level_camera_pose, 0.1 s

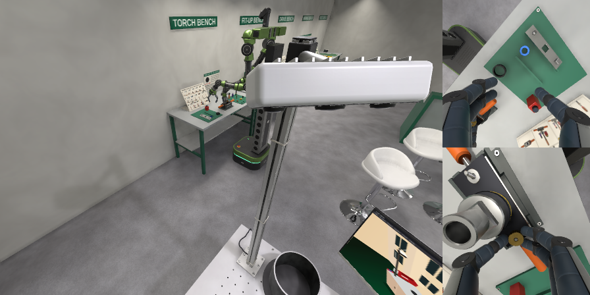R 48 995 2396, 0 100 -1, 38 -1 -93, 19, tips 0 -21 143, 12 16 146, -12 15 146. L -95 891 2179, 0 100 0, -100 0 -1, 62, tips 0 40 146, 12 -39 147, -12 -39 147. Base. Camera 1866, 1 59 81, 100 -1 0
R512749849500600499538499407019t500500500i500500500m500500500 L476723795500600500400500499062t500500500i500500500m500500500 B500500500

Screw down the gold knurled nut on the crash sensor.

R512748849500600500587500451020i500499500
